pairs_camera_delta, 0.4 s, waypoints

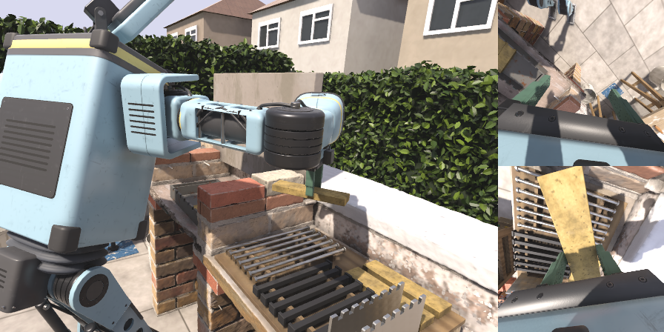R 181 60 843, 0 95 31, 50 -27 82, 56. L -568 -242 1197, -5 96 26, -91 -15 38, 110. Base. Camera 506, 5 -96 -26

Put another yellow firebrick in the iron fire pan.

R: position x=-96 y=-60 z=+101 rotation rx=+0.6 ry=-14.4 rz=-3.1 grip=-10 | L: position x=+0 y=+1 z=+1 rotation rx=-0.1 ry=+0.0 rz=+0.0
